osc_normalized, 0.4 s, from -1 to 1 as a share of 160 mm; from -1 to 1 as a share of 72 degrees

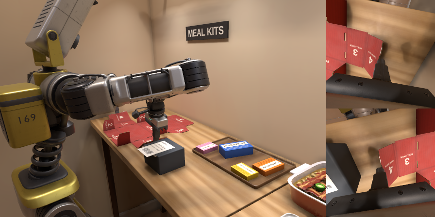R 378 -87 905, 3 16 -99, 18 97 17, 0. L 471 409 907, -2 -17 -98, 18 97 -17, 0. Base. Camera -172 -828 1311, 60 75 -28, 76 -64 -7

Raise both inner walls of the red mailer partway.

[0.033, 0.168, 0.126, 0.169, -0.030, 0.000, 1.00, -0.031, -0.170, 0.126, -0.160, 0.031, -0.001, 1.00, 0.000, 0.000, 0.000]
